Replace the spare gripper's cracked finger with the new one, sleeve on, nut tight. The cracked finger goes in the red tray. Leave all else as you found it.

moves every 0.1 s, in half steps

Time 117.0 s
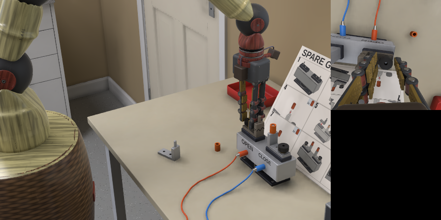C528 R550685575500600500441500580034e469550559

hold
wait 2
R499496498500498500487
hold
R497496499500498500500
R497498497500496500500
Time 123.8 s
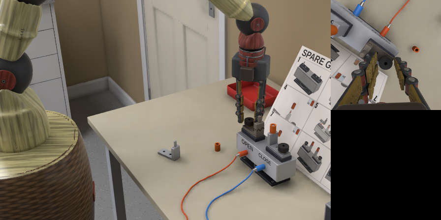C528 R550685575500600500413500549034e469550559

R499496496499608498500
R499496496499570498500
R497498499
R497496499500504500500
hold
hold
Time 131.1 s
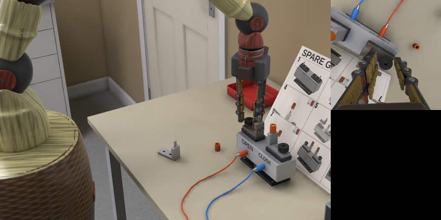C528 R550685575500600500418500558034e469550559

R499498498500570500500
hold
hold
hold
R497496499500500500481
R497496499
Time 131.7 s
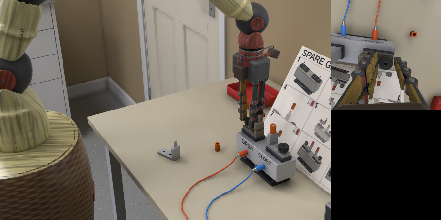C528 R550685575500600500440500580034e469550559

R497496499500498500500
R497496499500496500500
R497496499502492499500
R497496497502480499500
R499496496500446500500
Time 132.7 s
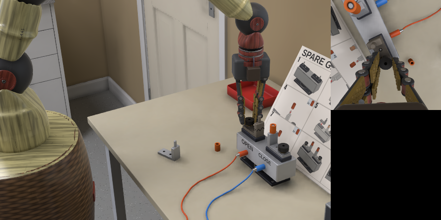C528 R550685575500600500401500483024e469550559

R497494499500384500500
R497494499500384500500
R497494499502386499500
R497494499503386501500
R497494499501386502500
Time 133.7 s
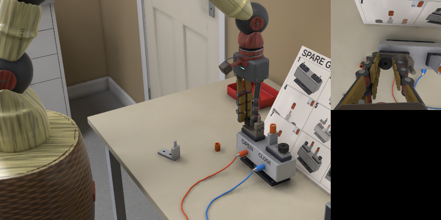C528 R550685575500600500552499415024e468550559

R497492499503386501500
R497492499502386499500
R497492499500386500500
R497492499500386500500
R497492497501386502500
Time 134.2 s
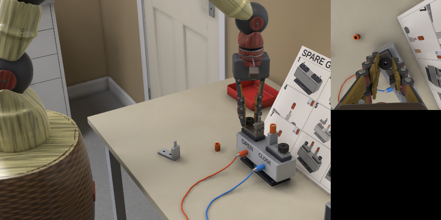C528 R550684576500600500599500511024e468550559

R497490497501386502500
R497496497502386499500
R497498499502386499500
R497498499500386500500
R497496499500392500500
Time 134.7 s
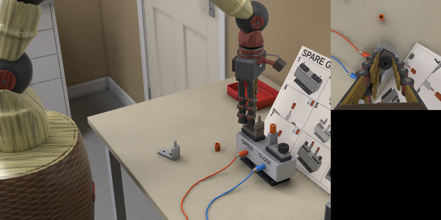C528 R550684576500600500543500590024e468550559

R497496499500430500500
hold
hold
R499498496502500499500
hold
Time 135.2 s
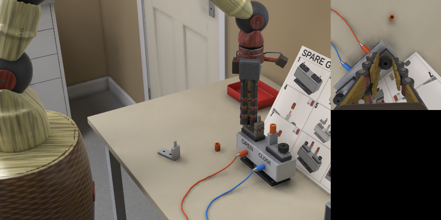C528 R550684575500600500523500597024e468550559

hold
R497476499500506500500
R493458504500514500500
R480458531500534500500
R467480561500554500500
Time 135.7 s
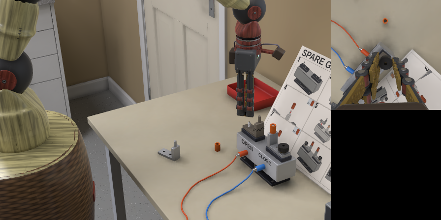C528 R548678580500600500539500592026e465547559

R462512575498568501500
R466540567500572500500
R477564541501572502500
R488572516502570499500
R494578502502566499500
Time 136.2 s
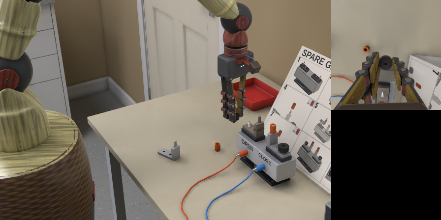C528 R542692592500600500586500551025e467551567

R497576497501562497500
R497572497500558500500
R497564499499552498500
R497550499499534498500
R497536497
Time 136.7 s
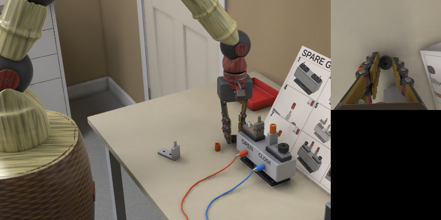C528 R542709592500600499599500512024e474561570

R499516498502502499500
hold
hold
R497498499500500500512
hold
hold
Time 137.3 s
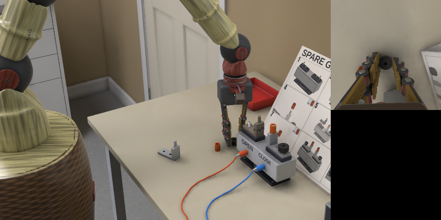C528 R542711592500600500599500511024e475563570

hold
hold
hold
R499490496
R499468496500504500500
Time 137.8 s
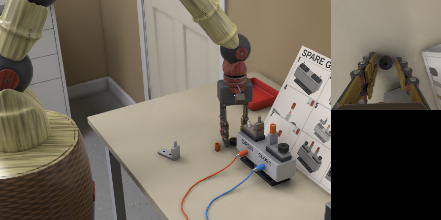C528 R542711592500600500599500511037e475562570

R499442498500512500500
R497412499500526500500
R497392499500540500500
R499382498500548500500
R500382494500552500500
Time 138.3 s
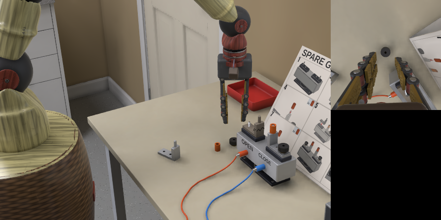C528 R542689592501600500599499485037e466550567

R507388481501556502500
R518396463501560502500
R532424435499562503500
R542452414499562503500
R546482400499560503500
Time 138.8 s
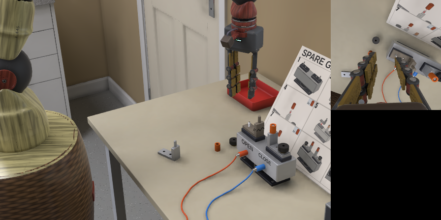C528 R546667583500600500581500442037e460543559

R545500402500556500500
R531532430500552500500
R515556462497546499500
R503570484497530499500
R499566496
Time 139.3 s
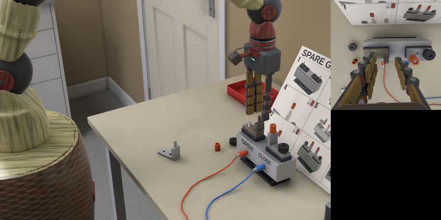C528 R555674565499600500546501411037e468548554

R497552499
R497536499
R497516497
hold
R497496499
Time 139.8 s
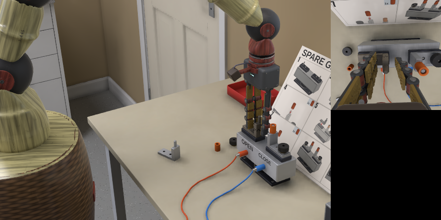C528 R555685565500600500544500410037e472552554

hold
R499496498500500500470
R499496498
hold
hold
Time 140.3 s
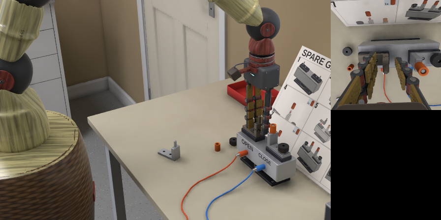C528 R555685565500600500544500410037e472552554

hold
hold
hold
hold
hold
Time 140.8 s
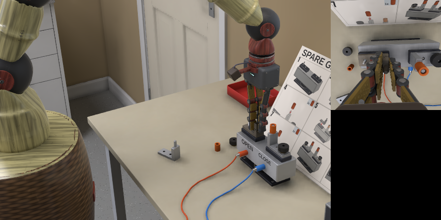C528 R555685565500600500544500410012e472552554

hold
hold
hold
R497494499
R497482499
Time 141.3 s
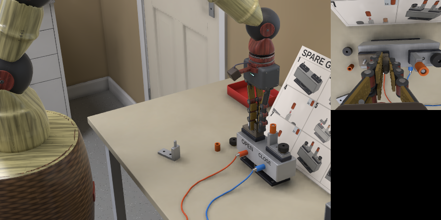C528 R555685565500600500544500410011e472552554

R497464499
R497452503500498500500
R497450516500496500500
R495464550501494502500
R495480585500494500500
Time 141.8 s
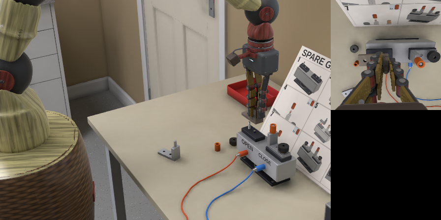C528 R555675570500600500547500412011e468548556

R492498609500494500500
R492504616500492500500
R492508616502492499500
R497508612502492499500
R501508611502492499500
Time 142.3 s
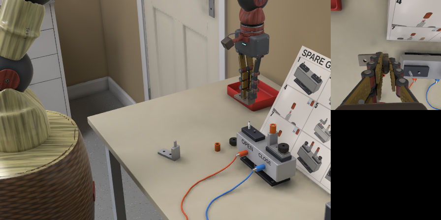C528 R554677599500600499552499415011e469552570

R508508613502492499500
R514508613502492499500
R520510611502492499500
R526508611504492499500
R530508610504492499500
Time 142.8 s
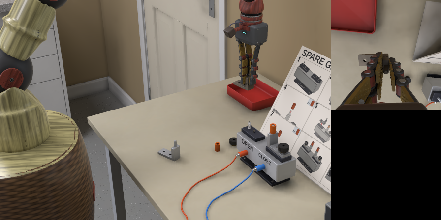C528 R558680629500600499558499419011e475563585

R533508607502492499500
R536512604502492499500
R537526599502492499500
R532542589502492499500
R520556559501494497500
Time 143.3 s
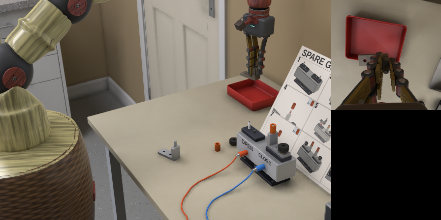C528 R567687657499600499564500423011e484586601

R509556529503494497500
R502532506
R499506496
hold
R497498497
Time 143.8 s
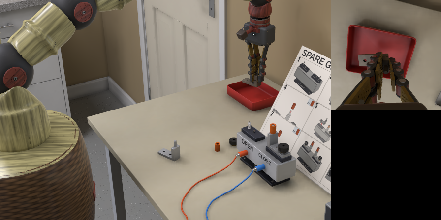C528 R569694661500600500566500425011e485593603

hold
hold
R495514497
R495532497
R493546498
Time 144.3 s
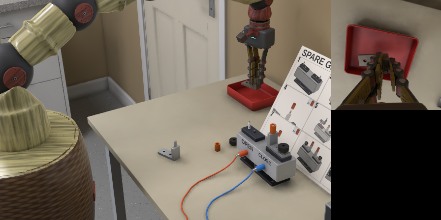C528 R569699661500600500566500425011e486595604

R496540501
R496532499
R495524497
R497510497
hold
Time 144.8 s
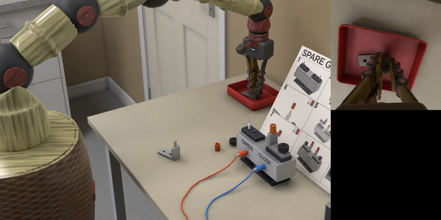C528 R568707661500600500566500425011e487600605

hold
R497500497500500500527
hold
hold
hold
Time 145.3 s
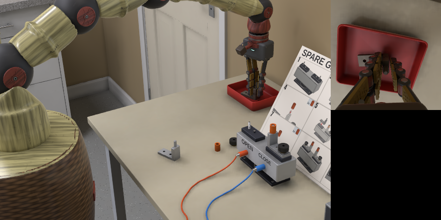C528 R568708661500600500566500425020e487600605

hold
R497492497
hold
hold
R497482499
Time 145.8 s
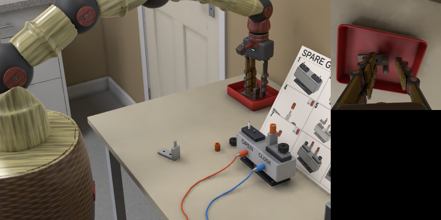C528 R568707661500600500566500425038e487600605

R497460499
R494432494
R486414481500498500500
R469422461
R449450438500496500500
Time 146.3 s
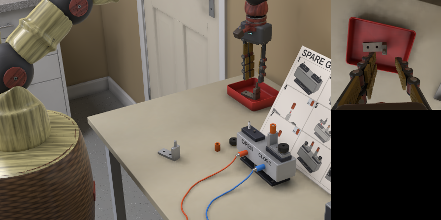C528 R564691657501600500567500426038e483586602

R433478420
R429490413
R427494414499498503500
R428498416499496503500
R430498415
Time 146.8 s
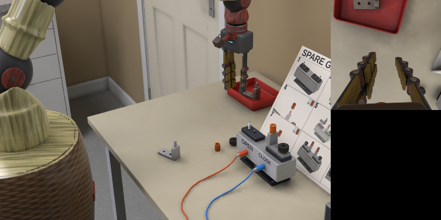C528 R547690635501600501569500428038e472564590

R429498413499498503500
R429496413498496501500
R429496413
R430496415499498503500
R430498415499498503500
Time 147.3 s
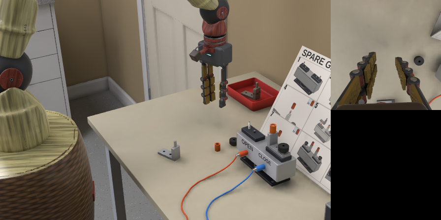C528 R529690613500600500571500429038e461551578

R430498415
R428498416498496501500
R430496415
R429496413499496503500
R430498415
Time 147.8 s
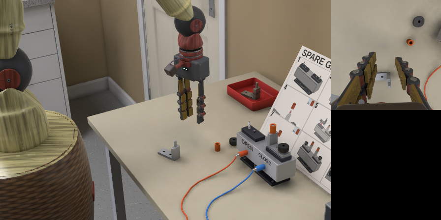C528 R511690591500600500573500432038e449541566

R430500415500498500500
R437506425500498500500
R450514440498496501500
R469514461
R486508483
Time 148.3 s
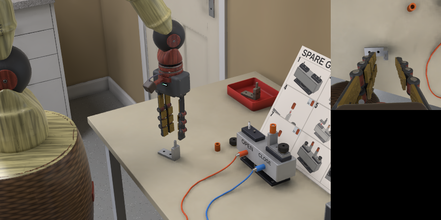C528 R498693576501600500574500433038e442538558

hold
hold
hold
R499518498
R500542500
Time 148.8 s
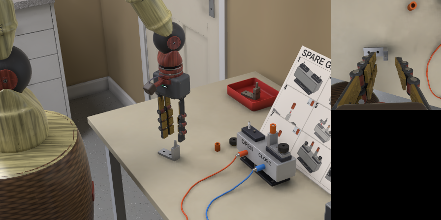C528 R498696576500600500574500433038e443538558

R500556500
R501552502
R498540501
R497528499
R497512497
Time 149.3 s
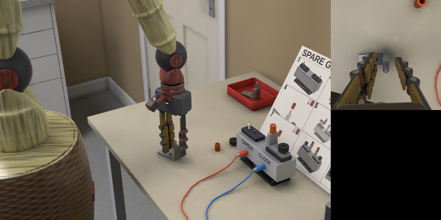C528 R499708577500600500574500433038e452546562

hold
hold
R497498499500500500468
hold
hold
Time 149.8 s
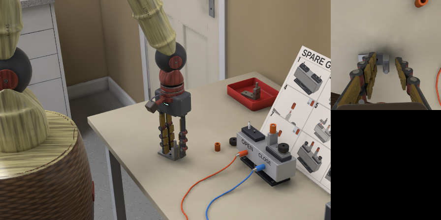C528 R499708577500600500574500433038e452546562

R499496498
hold
hold
hold
hold
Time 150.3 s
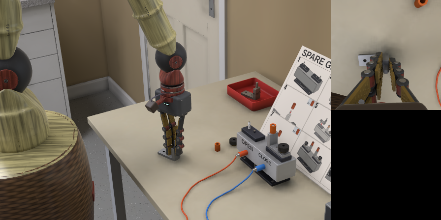C528 R499708577500600500574500433012e452546562

hold
hold
hold
hold
R499494496
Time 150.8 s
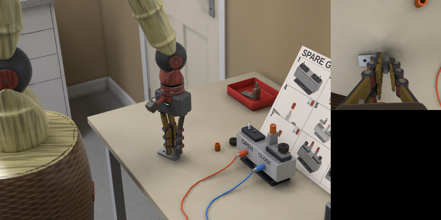C528 R499708577500600500574500433011e452546562

R499474498
R499448498502502499500
R497420499500506500500
R497404497501510502500
R510392497500512500500
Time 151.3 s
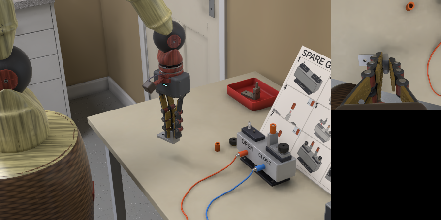C528 R499691577501600500571500429011e442538558

R523396493501514502500
R555420487499516503500
R586448482501516502500
R604472478500514500500
R610480476500512500500
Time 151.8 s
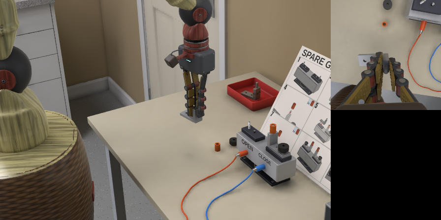C528 R518676573499600500561501421011e442534555

R606482476499514498500
R606480476499514498500
R605482474499512496500
R605486474499512498500
R598500478499514498500
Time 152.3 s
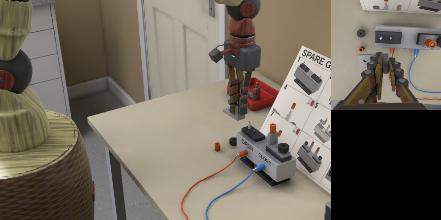C528 R546672567499600500551501414011e459542554

R584514480499514498500
R550524486499512498500
R519526494501508496500
R499516498501504496500
hold
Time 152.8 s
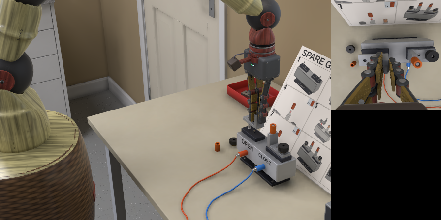C528 R555678565500600500545500411011e469549554

R497498499500500500500
hold
hold
hold
R497498497
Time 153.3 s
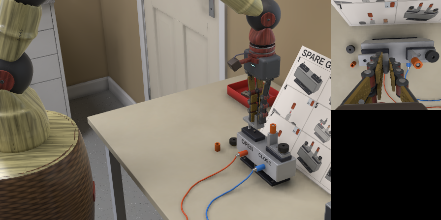C528 R555679565500600500545500411011e469549554

R497502497500502500500
R497506497
R499506498
R499504498
hold
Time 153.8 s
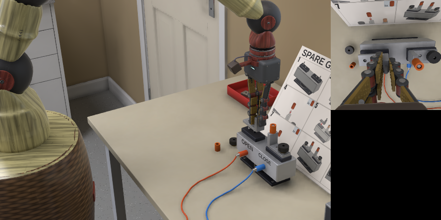C528 R555681565500600500544500410011e470550554

hold
hold
R497504499
R497510499
R497512499
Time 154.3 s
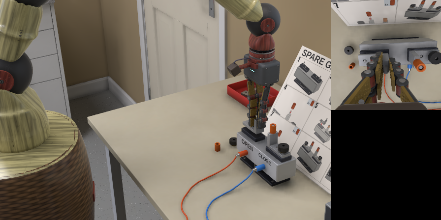C528 R555682565500600500544500410011e470551554

R499510498
R497510497
R497508497
R497504499
hold
